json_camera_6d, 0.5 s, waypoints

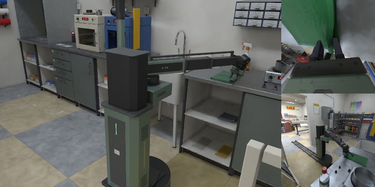R 767 -128 1938, -29 76 58, 72 57 -40, 30. Base. Camera 1485, 1 -93 -36
{"arm": {"position": [0.767, -0.128, 1.938], "rotation": [0.636, -0.298, 0.712, 0.716, 0.572, -0.401], "gripper": 0.030}, "base": [0.000, 0.000, 0.000]}

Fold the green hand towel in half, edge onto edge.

{"arm": {"position": [0.768, -0.156, 1.918], "rotation": [0.653, -0.656, 0.378, 0.753, 0.612, -0.240], "gripper": 0.030}, "base": [0.000, 0.000, 0.000]}
